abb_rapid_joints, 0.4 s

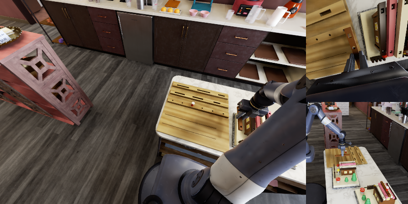R joints 21 38 89 0 53 -24, 481 -156 149, 0 1 -100, 5 -100 -1, 16. Torso joints 537. Base. Camera 8 179 752, 53 21 -82, 37 -93 0
MoveAbsJ [20.5,37.6,89.4,0.3,53.2,-23.5], vmax, fine, tool0;
g_MoveTo 15.5;
Set_torso [537.1];
Set_base [0.0,0.0,0.0];

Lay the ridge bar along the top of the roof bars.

MoveAbsJ [29.8,42.9,74.1,0.1,62.9,-30.0], vmax, fine, tool0;
g_MoveTo 11.6;
Set_base [0.0,-0.1,0.0];
